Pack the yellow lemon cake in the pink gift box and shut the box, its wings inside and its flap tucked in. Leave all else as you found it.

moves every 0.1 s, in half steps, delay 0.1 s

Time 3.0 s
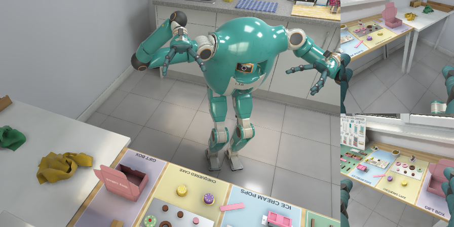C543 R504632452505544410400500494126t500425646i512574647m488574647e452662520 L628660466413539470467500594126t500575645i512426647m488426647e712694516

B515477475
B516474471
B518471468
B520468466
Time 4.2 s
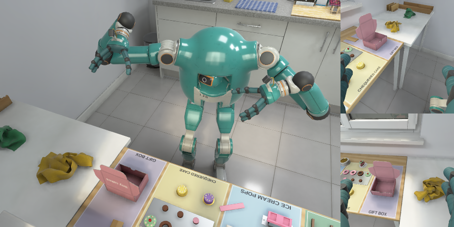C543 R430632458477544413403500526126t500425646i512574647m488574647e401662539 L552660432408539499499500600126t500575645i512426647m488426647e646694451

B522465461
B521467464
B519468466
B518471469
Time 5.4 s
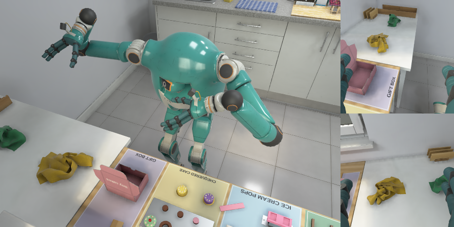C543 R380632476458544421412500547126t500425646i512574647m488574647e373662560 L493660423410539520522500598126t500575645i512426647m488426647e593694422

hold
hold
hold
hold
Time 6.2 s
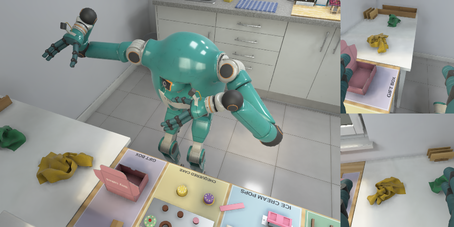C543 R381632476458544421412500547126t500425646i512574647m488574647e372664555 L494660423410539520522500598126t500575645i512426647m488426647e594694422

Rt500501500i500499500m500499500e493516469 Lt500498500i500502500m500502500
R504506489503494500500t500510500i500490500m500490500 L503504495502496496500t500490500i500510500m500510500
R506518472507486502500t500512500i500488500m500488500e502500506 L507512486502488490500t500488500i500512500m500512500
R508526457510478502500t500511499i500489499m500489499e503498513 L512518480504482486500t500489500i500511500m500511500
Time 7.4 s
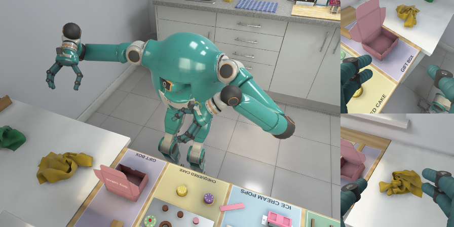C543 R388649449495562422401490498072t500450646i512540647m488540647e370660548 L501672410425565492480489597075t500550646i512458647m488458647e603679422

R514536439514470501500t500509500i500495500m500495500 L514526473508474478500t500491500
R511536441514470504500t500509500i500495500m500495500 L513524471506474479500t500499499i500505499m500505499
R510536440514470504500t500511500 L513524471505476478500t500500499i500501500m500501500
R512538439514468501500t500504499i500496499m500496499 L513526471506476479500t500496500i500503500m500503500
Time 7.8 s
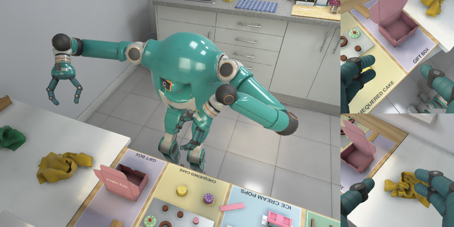C543 R391657437511570429404489474053t500461646i512532647m488532647e370652539 L504678403439577482460489591064t500543646i512462646m488462646e602673419

R516540438514468501500t500501500i500499500m500499500 L514526470506474479500t500486498i500508499m500508499
R516540438515468503500t500502500i500499500m500499500 L514526470506474479500t500497500i500499500m500499500
R516538438515468506500t500513498i500492499m500492499 L513524471506474479500
R516538438514470504500t500504500i500501500m500501500 L513528471506474479500
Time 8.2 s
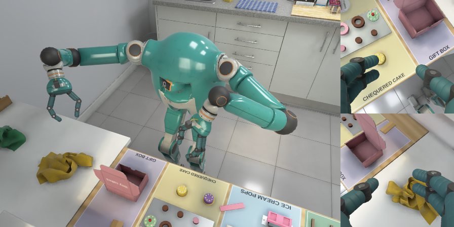C543 R395665423526578443414492450046t500466645i512529646m488529646e371659517 L508684397456587476442493581054t500536645i512465646m488465646e597669416

R514538439515470503500i500502500m500502500 L511530470506474479500
R514538439515470503500t500497501 L507548471506480482500
R514538439514470504500e537492413 L500572474503486487500
R515532449511474504500 L496574483502492493500
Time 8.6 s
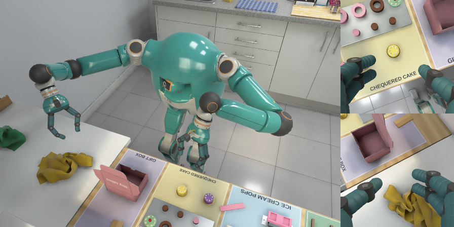C543 R399673410536584459429497430043t500469645i512529646m488529646e378660497 L510693390474593474428499570061t500539645i512462647m488462647e592671414

R512522461508480504500 L495558491
R505514478507488502500 L495536497
R501506492 L497514500
hold
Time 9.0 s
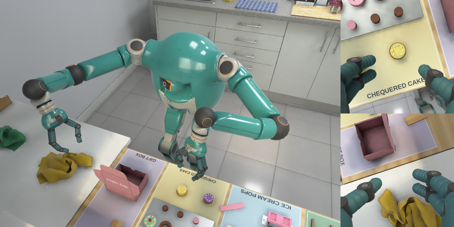C543 R401678403540587470439501421043t500469645i512530646m488530646e383659488 L509704388476594474427500568061t500540645i512461647m488461647e592675415

hold
L492524496
L482550491
R500500500 L480562488
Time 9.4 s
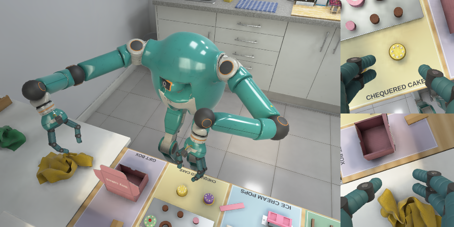C543 R401678403540587470439500421043t500469645i512530646m488530646e383659488 L508708388476594474427500568061t500540645i512461647m488461647e591678415

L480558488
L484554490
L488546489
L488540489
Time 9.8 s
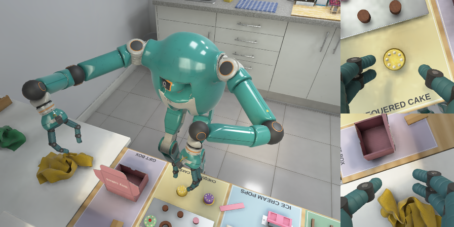C543 R401678403540587470439500421043t500469645i512530646m488530646e383659488 L504720386476594474427500568061t500540645i512461647m488461647e589683416

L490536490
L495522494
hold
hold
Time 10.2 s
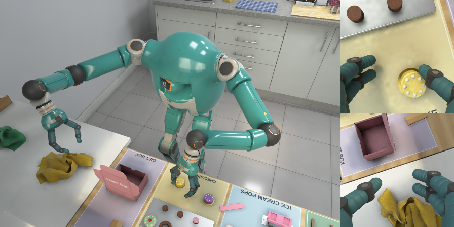C543 R401678403540587470439500421043t500469645i512530646m488530646e383659488 L502726384476594474427500568061t500540645i512461647m488461647e588686416

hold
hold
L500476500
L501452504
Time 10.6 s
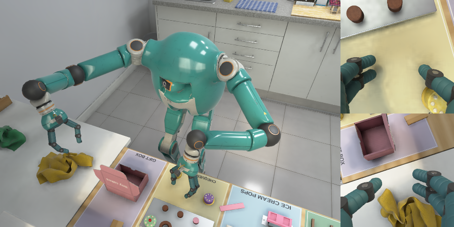C543 R401678403540587469439500421043t500469645i512530646m488530646e383659488 L502726384476594474427500568061t500540645i512461647m488461647e588685416

L499444524
L498452548
L499466571e497498497
L499478584
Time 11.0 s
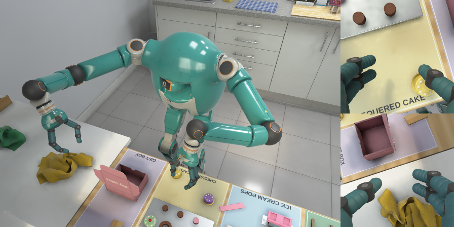C543 R401678403540587469439500421043t500469645i512530646m488530646e383659488 L502715391476593474427500568061t500540645i512461647m488461647e587682414

L497486575
L498490554500500500500
L499496530
hold
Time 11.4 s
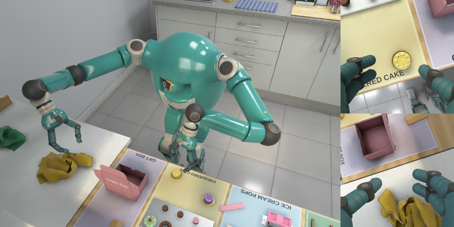C543 R401677403540587469439500421043t500469645i512530646m488530646e383659488 L502712405476593473427500568061t500540645i512461647m488461647e586682414

hold
hold
L491520505
L482540507
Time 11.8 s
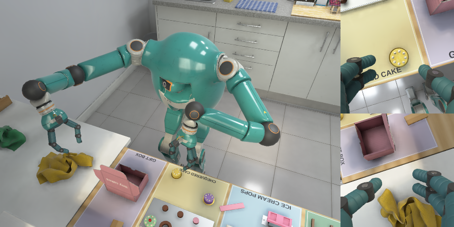C543 R401678403540587469439500421043t500469645i512530646m488530646e383659488 L501712406476593473427500568061t500540645i512461647m488461647e585683414

L484548500
L487544490
L490544488
L491538489
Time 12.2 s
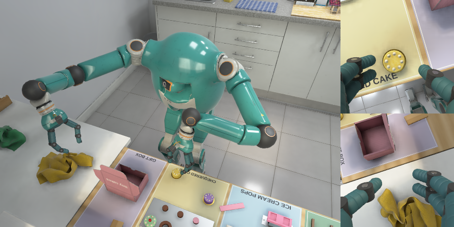C543 R401678403540587470438500421043t500469645i512530646m488530646e383659488 L498722405476593474427500568061t500540645i512461647m488461647e584688415

L495522494
hold
L500500500
hold
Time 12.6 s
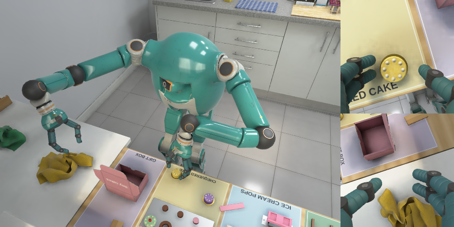C543 R401678403540587469439500421043t500469645i512530646m488530646e383659488 L497726404476593474427500568061t500540645i512461647m488461647e584690416

Lt500496500i500504500m500504500
Lt500495500i500505500m500505500
Lt500495500i500505500m500505500
Lt500495500i500505500m500505500
Lt500495500i500505500m500505500
Lt500495500i500505500m500505500
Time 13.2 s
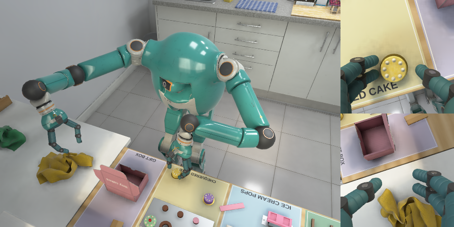C543 R401678403540587469439500421043t500469645i512530646m488530646e383659488 L497726404476593474427500568049t500534645i512467647m488467647e584690416

Lt500495500i500505500m500505500
Lt500495500i500505500m500505500
Lt500495500i500505500m500505500
Lt500495500i500505500m500505500
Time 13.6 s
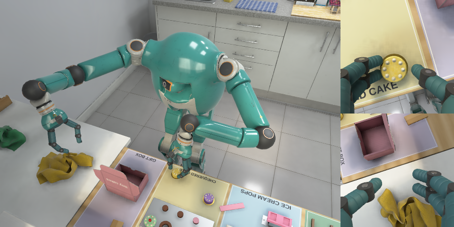C543 R401678403540587469439500421043t500469645i512530646m488530646e383659488 L497726404476593474427500568038t500528645i512473647m488473647e584690416

Lt500495500i500505500m500505500
Lt500495500i500505500m500505500
Lt500501500i500505500m500501500
Lt500498499i500502499m500502499
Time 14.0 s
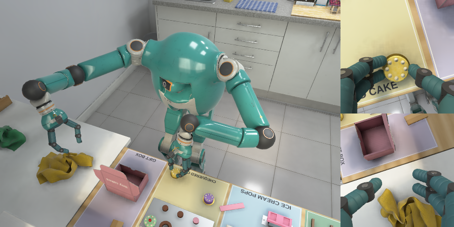C543 R401678403540587469439500421043t500469645i512530646m488530646e383659488 L497726404476593474427500568030t500525646i512478647m488477647e584690416

Lt500494498i500503498m500505498
Lt500494498i500501499m500503499
Lt500495499
Li500502500
hold
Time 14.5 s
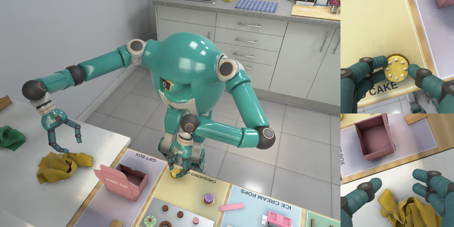C543 R401678403540587469439500421043t500469645i512530646m488530646e383659488 L497726404476593474427500568028t500523645i512478646m488477647e584690416

hold
L502476506
L506448511i500503499m500503499
L502426512m500504499
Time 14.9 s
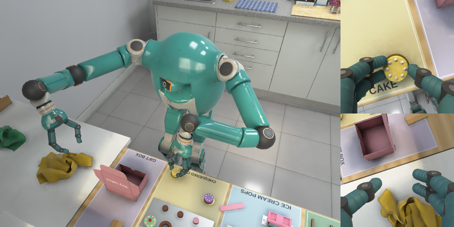C543 R401678403540587470439500421043t500469645i512530646m488530646e383659488 L498723405476593474427500568028t500522645i512478647m488477647e583687415

L492414512500498500500t500496499i500504499e474450475
L474408509500496500500i500503499e459420466
L455412506500494500500e448400465
L431438495500490500500e426420473
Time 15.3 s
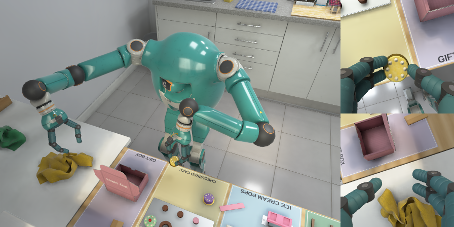C543 R401677403540587470439500421043t500469645i512530646m488530646e383659488 L494704407476593473425500566027t500522645i512478646m488478646e575671408

L408468485502488499500e402460482
L396490477503488500500
L393502477501490502500
L396514477498492501500t500495498i500503499m500504499
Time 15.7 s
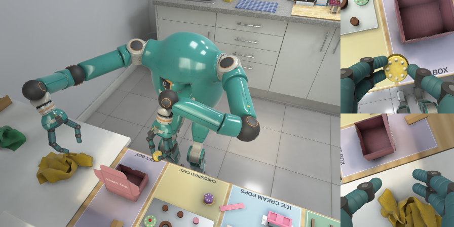C543 R401678403540587470438500421043t500469645i512530646m488530646e383659488 L474698404479594472420500560027t500522645i512479646m488478646e553665406

L401524478498494501500
L419528481498496501500t500495499
L442524486t500496499
L470514491
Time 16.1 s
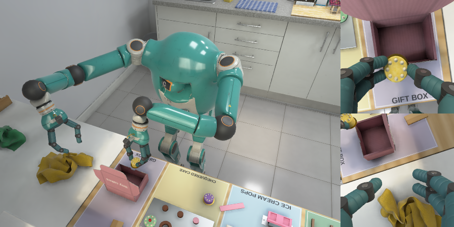C543 R401678403540587470438500421043t500469645i512530646m488530646e383659488 L454702399481594471417500556026t500522645i512479646m488478646e537666409

hold
hold
hold
L500500500
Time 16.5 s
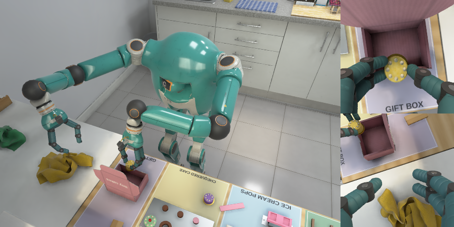C543 R401678403540587469439500421043t500469645i512530646m488530646e383659488 L452704399480593471417500556026t500522645i512479646m488478646e536666409

hold
L497512497
L492532491
L489546486
L486552483
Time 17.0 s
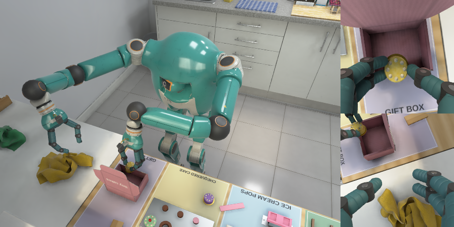C543 R401678403540587469438500421043t500469645i512530646m488530646e383659488 L451708397480593471417500556026t500522645i512479646m488478646e535669410

L487552485
L490550485
L490544485
L491538489
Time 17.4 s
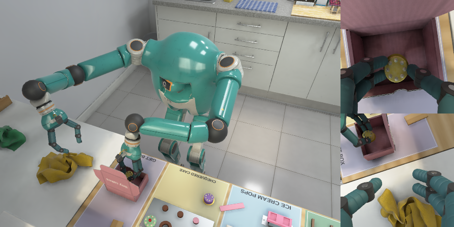C543 R401678403540587470438500421043t500469645i512530646m488530646e383659488 L448719394480593471417500556026t500522645i512479646m488478646e534674411

L494528492
L495522491
L498516494
L499508498
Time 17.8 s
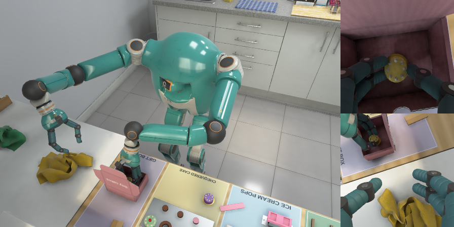C543 R401678403540587469439500421043t500469645i512530646m488530646e383659488 L447725392480593471417500556026t500522645i512479646m488478646e533676412

hold
hold
Lt500497499i500502500
Lt500499500i500501500m500501500
Lt500501500i500499500m500499500
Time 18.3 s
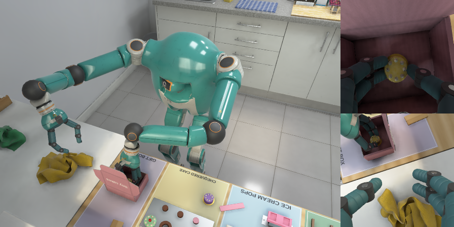C543 R401678403540587469439500421043t500469645i512530646m488530646e383659488 L447726392480593471417500556026t500522645i512479646m488478646e533676412

Lt500502500i500498500m500498500
Lt500503500i500496500m500496500
Lt500504500i500495500m500495500
Lt500507500i500494500m500494500
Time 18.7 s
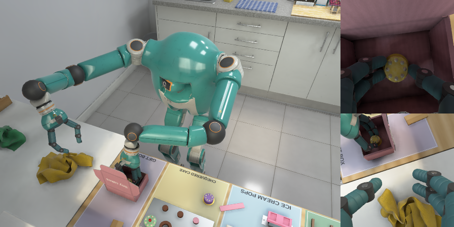C543 R401678403540587469439500421043t500469645i512530646m488530646e383659488 L447726392480593471417500556033t500525645i512475646m488474647e533676412

Li500495500
hold
hold
hold
hold
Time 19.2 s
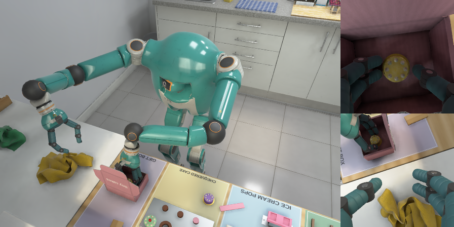C543 R401678403540587469439500421043t500469645i512530646m488530646e383659488 L447726392480593471417500556043t500531645i512470646m488470647e533676412

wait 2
L501496502
R503502497 L505480506
R506502495500498503500 L507460512
R509502492501496504500 L511444517
R511504491504496505500 L517434520500502500500
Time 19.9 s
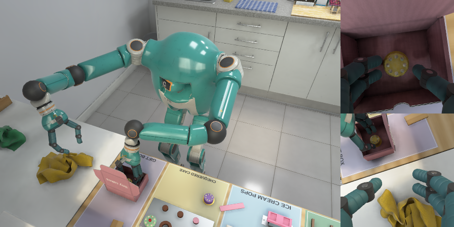C543 R402678402539587470439500421043t500469645i512530646m488530646e384659487 L448720394480593470417500556043t500531645i512470646m488470647e535673411

R512506490504496505500 L522426518502510499500
R514504489502494506500 L527422511500518497500e521468488
R517506489504494507500 L528438503500526497500
R518508488505494506500 L528458493502532496500
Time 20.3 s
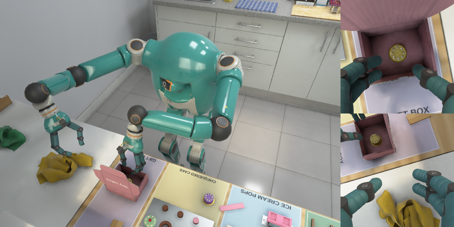C543 R405679400537589473443499418043t500469645i512530646m488530646e387658483 L453704397478594472423501564043t500531645i512470646m488470647e540666408

R519506485505494506500 L528466487501534494500
R519506485504492507500 L528468487501536494500
R519506485504492507500 L527468488502536496500
R520506486504494507500 L527466488502534496500
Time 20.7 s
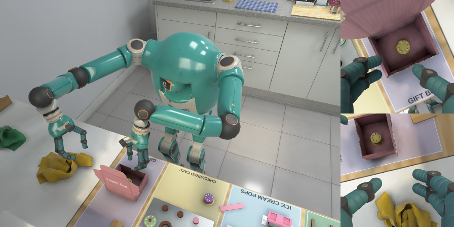C543 R409681397533592478447499415043t500469645i512530646m488530646e391656478 L459696395475595480443502582043t500531645i512470646m488470647e546662406

R519506485504494507500 L528468487501534494500
R517506486504492507500 L527468486501536494500
R518506488505492506500 L523470484502536496500
R518506488504494507500 L518476480502534496500
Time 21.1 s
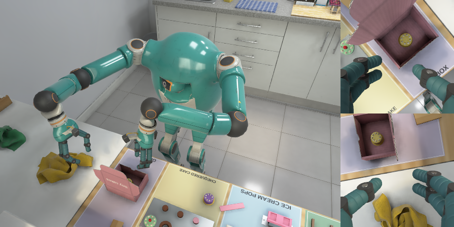C543 R413682394529594483452499412043t500469645i512530646m488530646e396654473 L465689392473596488467503594043t500531645i512470646m488470647e551658406

R519508485504494507500 L510484474501534494500
R519506485504494507500 L502490467501536494500
R517506486504494507500 L495494463502536496500
R515506487505494506500 L491498458502536496500
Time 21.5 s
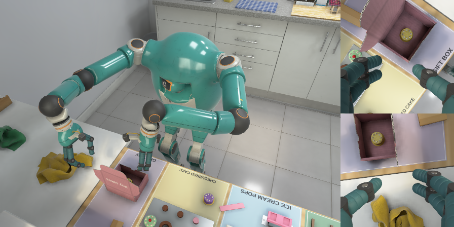C543 R417684391525596487456499410043t500469645i512530646m488530646e401653469 L467686386474597496493502600043t500531645i512470646m488470647e549655406

R515506487505494506500 L490498456501536494500
R514506489502494506500 L490500456499534496500
R511504491501496504500 L490500456499534496500
R509504495503498503500 L491500458499534496500
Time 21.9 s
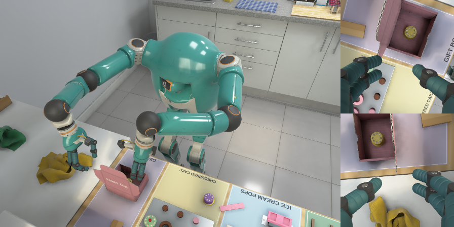C543 R420685389521597490460500408043t500469645i512530646m488530646e407651465 L465686377477597504519501598043t500531645i512470646m488470647e539651408

R507502496503498503500 L492498468500528497500
R506502495 L497500477500520497500
L497500487499512498500
R500500500500498500500 L499500496
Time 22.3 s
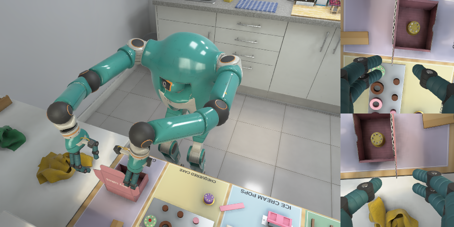C543 R421685388520598492461500408043t500469645i512530646m488530646e409651464 L464685370481598508538499593043t500531645i512470646m488470647e531648410

hold
hold
R506518498t500504500i500497500m500497500 L496520501502500499500t500496500i500504500m500504500
R513538497503500500500t500505500i500496500m500496500 L491540502m500505500
